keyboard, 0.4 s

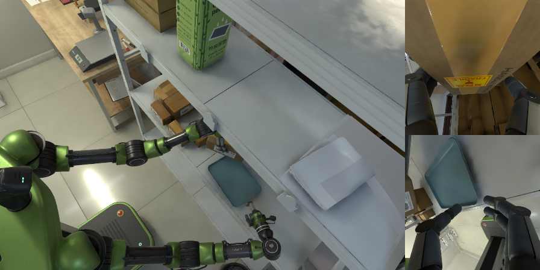R 306 1186 249, -14 82 55, 20 57 -80, 39, tips 0 -29 145, 12 28 147, -12 28 146. L 214 1106 598, 52 85 -12, 40 -12 91, 106, tips 0 61 145, 12 -63 147, -12 -62 147. Camera 1288, 6 87 49, 100 -7 0

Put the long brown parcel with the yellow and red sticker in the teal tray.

L> d20 f35 s76 e14 x15
